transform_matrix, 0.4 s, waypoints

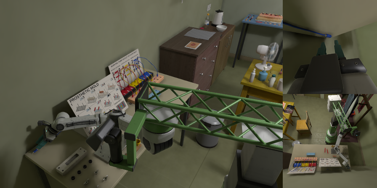R 1070 -29 52, 57 51 -64, -67 74 0, 30. Base. Camera 168 676 1086, 26 -78 -57, -95 -31 -1
matrix: -0.478 -0.668 0.570 1.070 -0.433 0.744 0.509 -0.029 -0.764 -0.004 -0.645 0.052; gripper: 0.030
base: 0.000 0.000 0.000

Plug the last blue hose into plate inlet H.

matrix: -0.433 -0.735 0.522 1.091 -0.475 0.678 0.561 -0.019 -0.766 -0.005 -0.643 0.028
